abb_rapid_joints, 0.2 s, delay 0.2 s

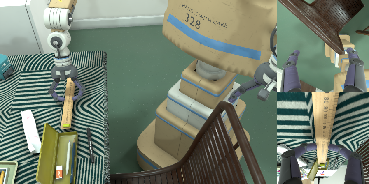R joints 96 50 -110 87 -49 5 -7, 500 -322 24, 27 27 -93, -71 71 0, 27, tips 0 -23 130, 0 21 131. L joints 155 33 -127 111 -74 46 -112, 351 280 288, 0 0 -100, 0 -100 0, 126, tips 0 75 146, 0 -74 147. Torso joints 362. Camera 866 328 815, -52 -44 -73, -64 77 0
T_ROB_R: MoveAbsJ [95.9,50.3,-109.7,87.0,-49.4,4.8,-6.9], vmax, fine, tool0;
T_ROB_R: g_MoveTo 27.4;
T_ROB_R: Set_thumb [0.0,-22.9,130.1];
T_ROB_R: Set_index [0.0,21.1,130.6];
T_ROB_L: MoveAbsJ [155.0,32.6,-126.7,111.2,-74.4,45.7,-111.6], vmax, fine, tool0;
T_ROB_L: g_MoveTo 126.1;
T_ROB_L: Set_thumb [0.0,74.5,146.0];
T_ROB_L: Set_index [0.0,-74.0,146.6];
Set_torso [361.6];

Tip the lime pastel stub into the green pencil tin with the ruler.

T_ROB_R: MoveAbsJ [95.8,48.8,-109.6,85.5,-49.6,5.3,-6.8], vmax, fine, tool0;
T_ROB_R: g_MoveTo 12.6;
T_ROB_R: Set_thumb [0.0,-15.3,126.1];
T_ROB_R: Set_index [0.0,8.7,124.5];
